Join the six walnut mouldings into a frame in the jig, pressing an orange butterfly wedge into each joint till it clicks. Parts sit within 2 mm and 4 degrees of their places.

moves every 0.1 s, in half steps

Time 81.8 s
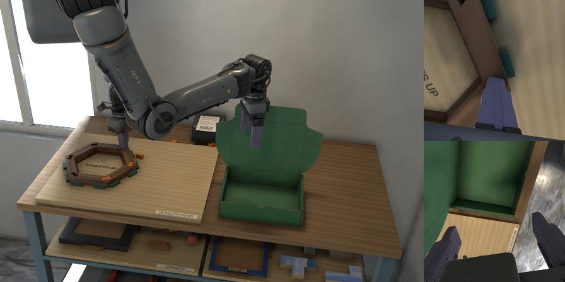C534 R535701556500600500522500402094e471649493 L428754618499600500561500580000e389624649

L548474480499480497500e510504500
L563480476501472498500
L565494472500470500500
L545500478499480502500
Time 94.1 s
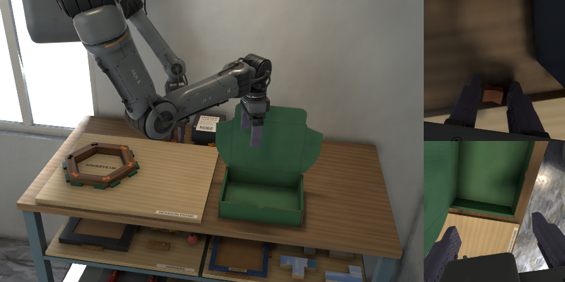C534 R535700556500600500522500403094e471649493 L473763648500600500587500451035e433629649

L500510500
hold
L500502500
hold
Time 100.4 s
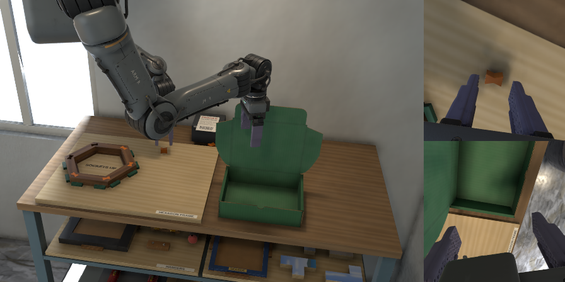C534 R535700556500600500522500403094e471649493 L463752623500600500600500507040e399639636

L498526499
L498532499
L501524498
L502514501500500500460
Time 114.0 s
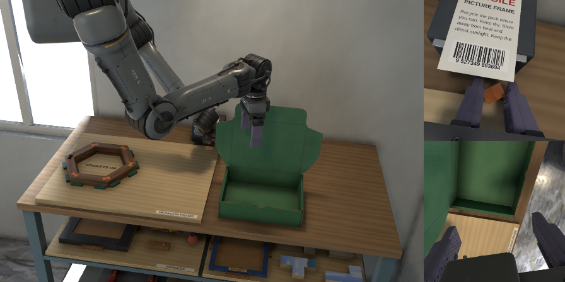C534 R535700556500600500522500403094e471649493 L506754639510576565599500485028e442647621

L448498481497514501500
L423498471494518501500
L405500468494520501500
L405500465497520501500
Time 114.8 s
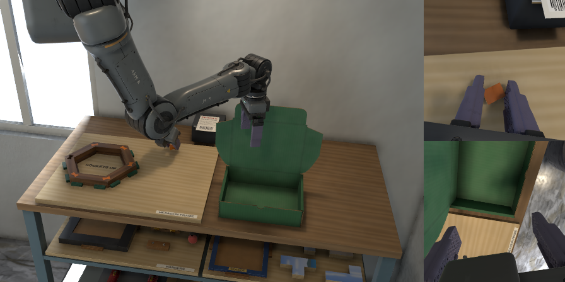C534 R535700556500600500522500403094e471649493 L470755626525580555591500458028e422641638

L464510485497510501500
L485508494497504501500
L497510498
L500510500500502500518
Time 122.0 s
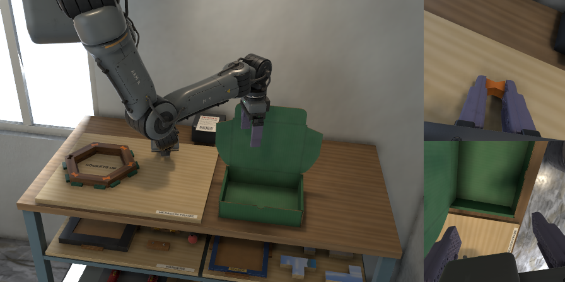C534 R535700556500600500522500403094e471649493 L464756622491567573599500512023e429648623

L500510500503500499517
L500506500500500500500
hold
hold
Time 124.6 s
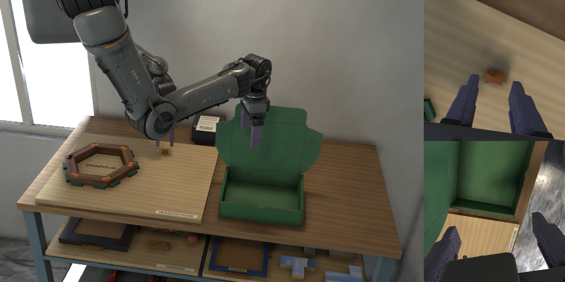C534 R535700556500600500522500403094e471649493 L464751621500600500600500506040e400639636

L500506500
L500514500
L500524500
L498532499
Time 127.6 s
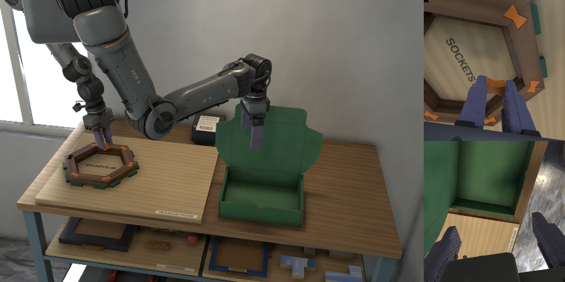C534 R535700556500600500522500403094e471649493 L412746607517598494560495580023e357617624

L418500482497462493500
L418500482499464494500
L420500481500464493500
L422500482500464493500e477476470
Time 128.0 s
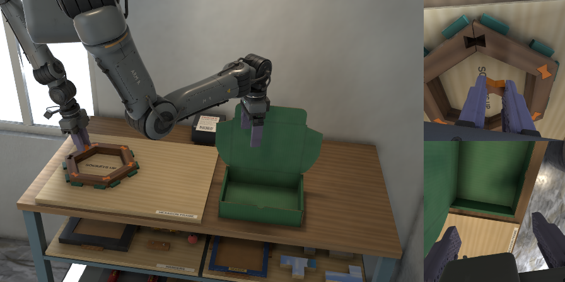C534 R535700556500600500522500403094e471649493 L396746604522597498538493592023e348610613

L428500484500464493500e493482507
L444502490502468494500e502492518
L464506492501480496500e502502504
L485510494499490497500
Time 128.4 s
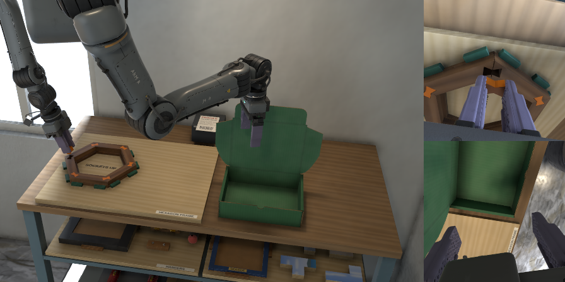C534 R535700556500600500522500403094e471649493 L383747601527596504515492599023e347608614

L497512498
L500508500500498500500
hold
hold
hold
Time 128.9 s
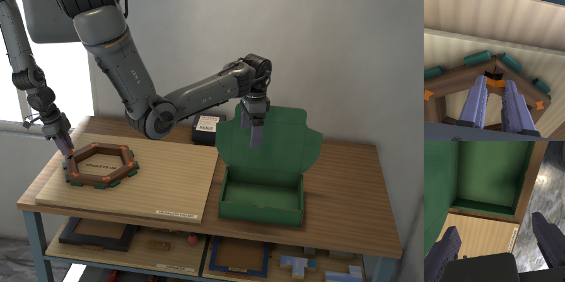C534 R535700556500600500522500403094e471649493 L383748601527596505513492599023e347609613

L541502494496500512500
L581504488495500525500
L597504487495500528500
L578506486493502527500
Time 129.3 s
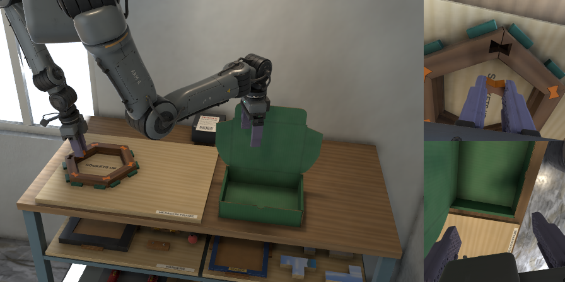C534 R536700556500600500522500403094e471649493 L394749599515599502514495599023e351614615

L543520491
L516532499499500504500
L498532499
L498524499
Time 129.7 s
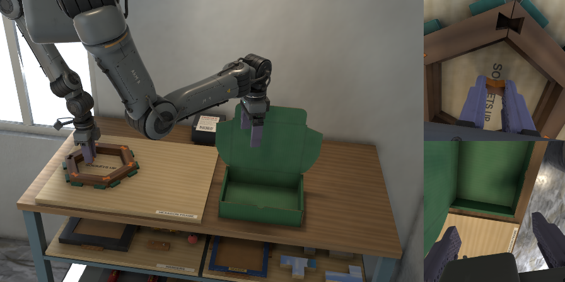C534 R535700556500600500522500403094e471649493 L402755598506600500515499599023e356622614

L500516500
L500510500500500500517
hold
hold
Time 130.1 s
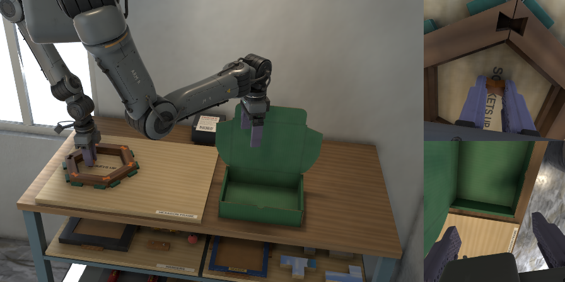C534 R535700556500600500522500403094e471649493 L402757598506600500515499599023e357624614

hold
hold
hold
hold
hold
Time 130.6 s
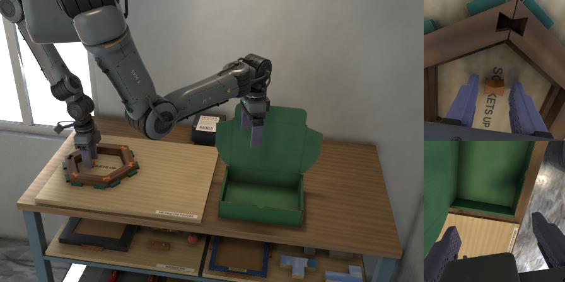C534 R535700556500600500522500403094e471649493 L402757598506600500515499599040e357623614

hold
hold
L499488502499500502500
L500476500499500504500
L503472499499500504500
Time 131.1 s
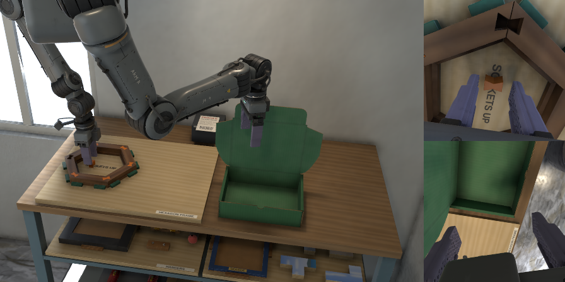C534 R535700556500600500522500403094e471649493 L402754598504600500515500599040e356622615

L506474499501500506500
L503484502501500506500
L502496501499500504500
hold
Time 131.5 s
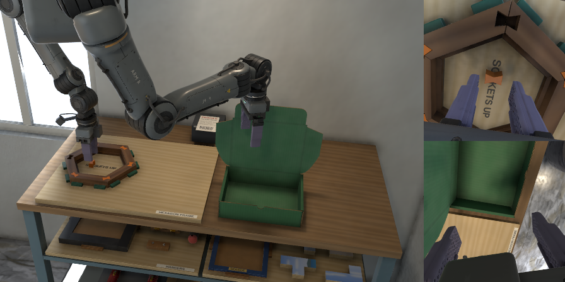C534 R535700556500600500522500403094e471649493 L403751598500600500515500599040e355620616

hold
hold
L500506500500496500500
L501514498500492500500
L501524498500492500500
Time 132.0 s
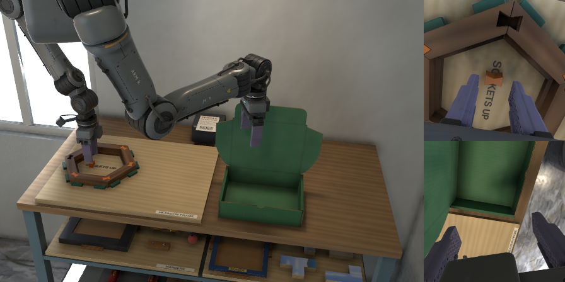C534 R535700556500600500522500403094e471649493 L403752598500600500512500599040e356622615

L501532498500494500500
L501524498
L500512500500498500460
L499506502
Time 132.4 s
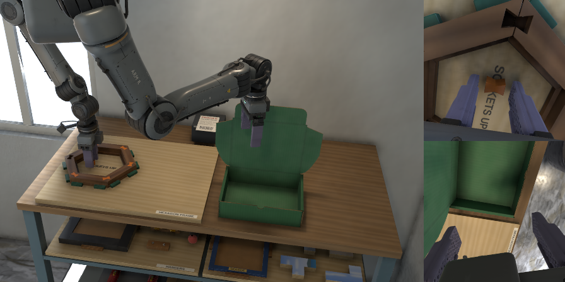C534 R535700556500600500522500403094e471649493 L403757598500600500509500600040e358625612

hold
hold
hold
hold
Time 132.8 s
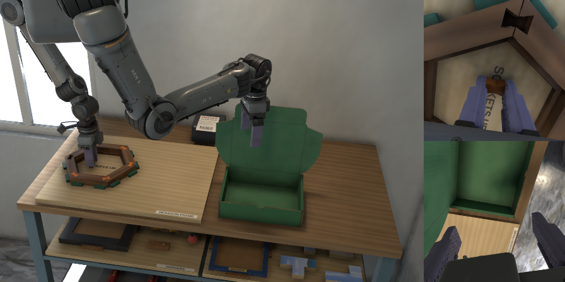C534 R535700556500600500522500403094e471649493 L403758598500600500508500600023e358625612

hold
hold
L500490500501500496500
L500478500501500491500
L493458503504502488500
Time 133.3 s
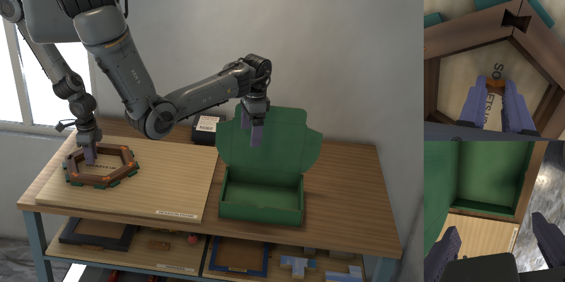C534 R535700556500600500522500403094e471649493 L403754598504600501508499600023e356623613

L482444505504502483500
L453456509505504482500
L427476510505506482500
L422490511504506481500
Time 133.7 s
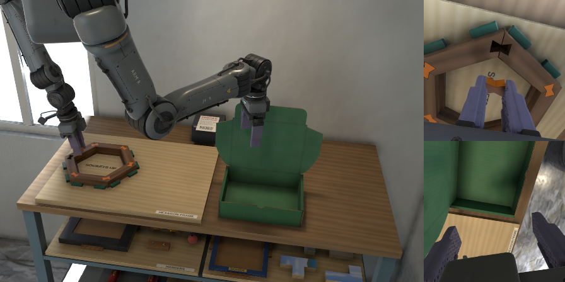C534 R535700556500600500522500403094e471649493 L391746600518598503512494599023e349611615

L432498511503506482500
L457506506502504487500
L482512502503502492500
L496512499
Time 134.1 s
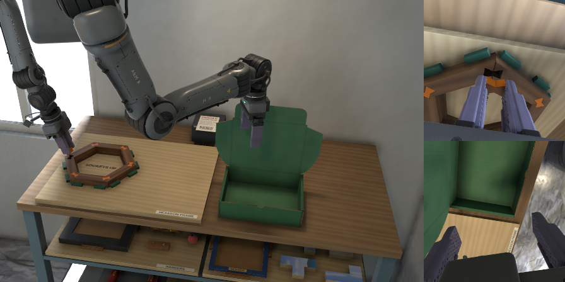C534 R535700556500600500522500403094e471649493 L383747601527596505513492599023e347608613

L498508499
hold
hold
hold
L542504492498500510500
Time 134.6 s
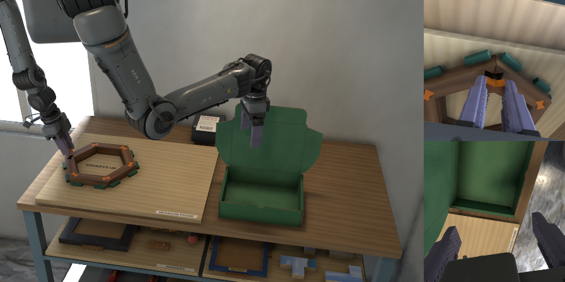C534 R535700556500600500522500403094e471649493 L383748601526596505513491599023e347609613

L582506487494500523500
L597504487492500529500
L577506488493500527500
L542518492496500517500
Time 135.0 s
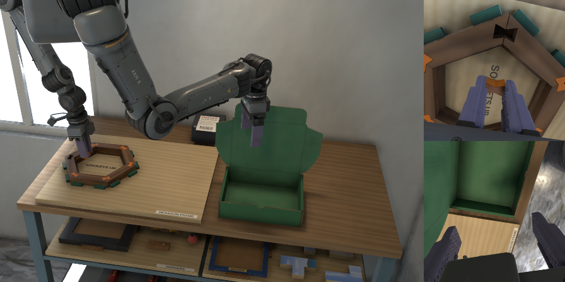C534 R536700556500600500522500402094e471649493 L400749598508600501514498599023e353617616

L514532497
L500532500
L500524500
L500516500
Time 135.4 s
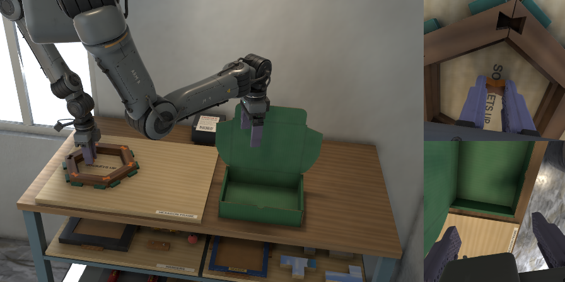C534 R535700556500600500522500403094e471649493 L402756598506600500514499599023e356623614

L500512500500500500517
hold
hold
hold
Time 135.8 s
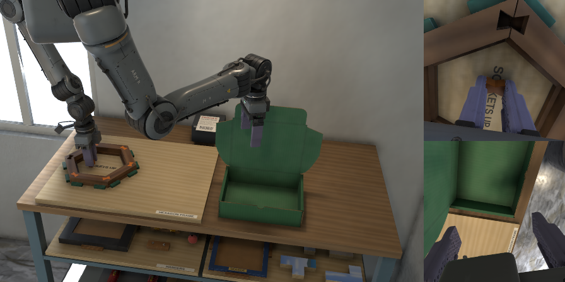C534 R535700556500600500522500403094e471649493 L403757598506600500514500599023e357624613

hold
hold
hold
hold
L498488499501500503500
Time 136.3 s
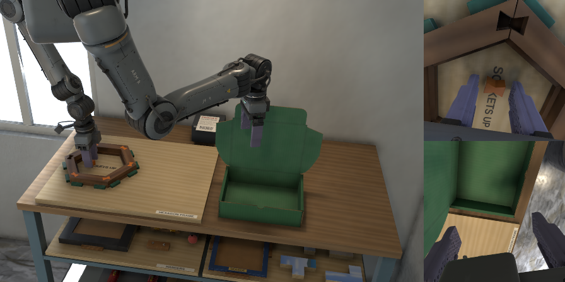C534 R535700556500600500522500403094e471649493 L402757598506600500514499599040e357624613

L500474500
L502470501499500504500
L503474502500500507500
L504484501501500506500
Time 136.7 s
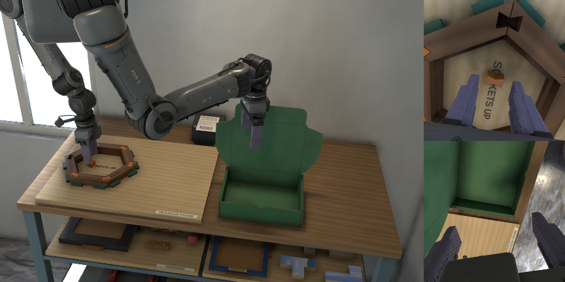C534 R535700556500600500522500403094e471649493 L402751598502600500514500599040e355620615

L503496499501500503500
hold
hold
hold
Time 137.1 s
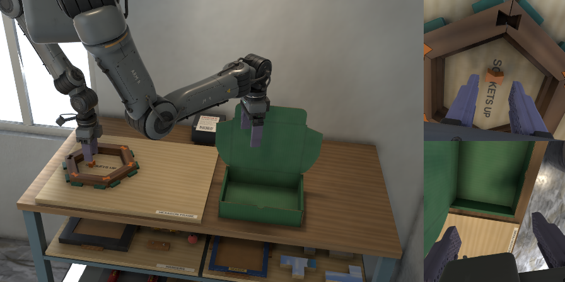C534 R535700556500600500522500403094e471649493 L403751598500600500514500599040e355621616

L500506500500506500500
L500514500500512500500
L500524500500512500500
L498530499500508500500
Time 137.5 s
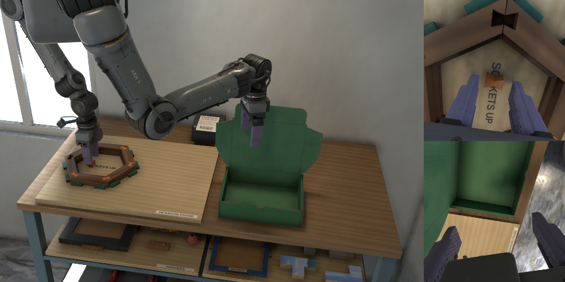C534 R535700556500600500522500403094e471649493 L403754598500600500521500598040e357623616

L498524499
L500512500500500500460
L500506500
hold
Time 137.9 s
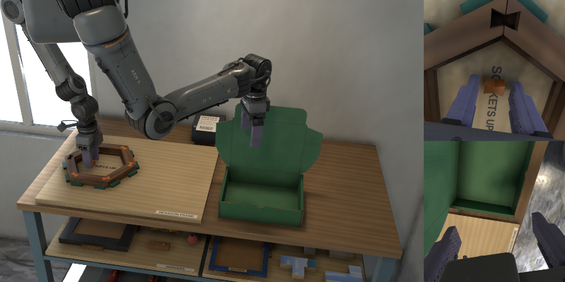C534 R535700556500600500522500403094e471649493 L403758598500600500522500597040e359625615

hold
L500500500
hold
hold
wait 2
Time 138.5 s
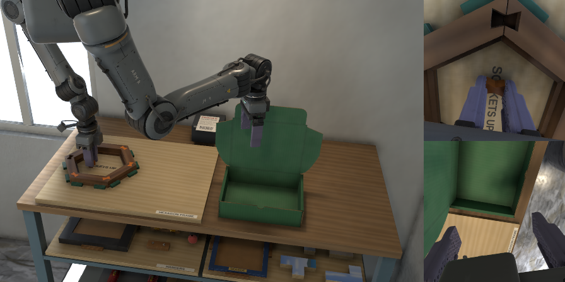C534 R535700556500600500522500403094e471649493 L403758598500600500522500598023e359625615

L502490501499500497500
L502476501500500493500
L493458503502500487500
L481446504503498482500
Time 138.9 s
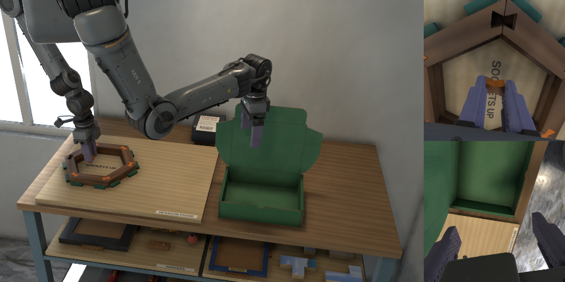C534 R535700556500600500522500403094e471649493 L402751598508600500522498598023e356620617

L453456509503494482500
L428476513503492482500
L422490511504494481500
L433498509504494481500
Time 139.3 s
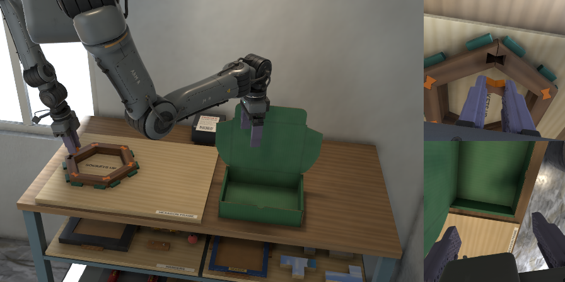C534 R535700556500600500522500403094e471649493 L387746600521598503516493598023e348609617

L458506505502494487500
L481512504501496491500
L496512502
L500508500
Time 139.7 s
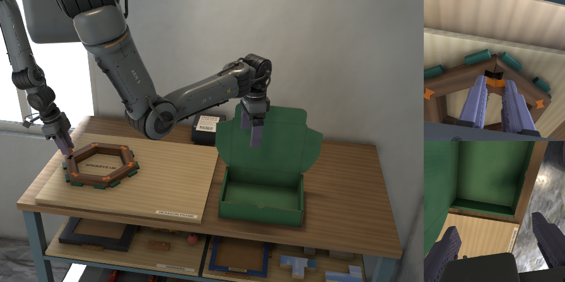C534 R535700556500600500522500403094e471649493 L383748601527596504513492599023e347609614

hold
hold
hold
L500508500
L500514500
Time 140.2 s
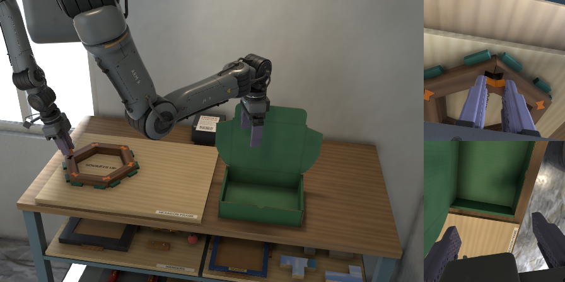C534 R535700556500600500522500403094e471649493 L383749601527596505514492599023e347610613

L501514498
L500508500
L499504497
hold
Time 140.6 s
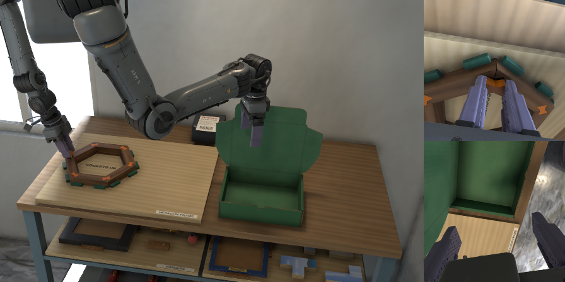C534 R535700556500600500522500403094e471649493 L383751601527596504514492599023e348611612

L499504497494502501500
L500504500489502502500
L496502502488502504500
L495502504491502506500
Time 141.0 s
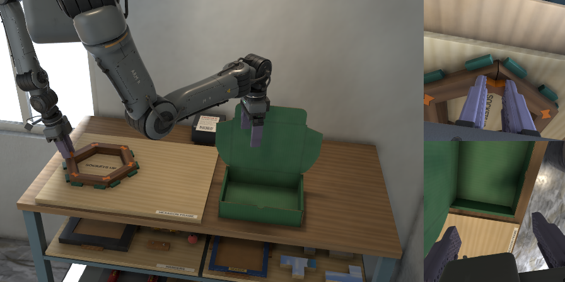C534 R535700556500600500522500403094e471649493 L383751600526597499515497599023e349611616

L498504503497500515500
L499506502502500521500
L499504502503500517500
L497500501501500506500
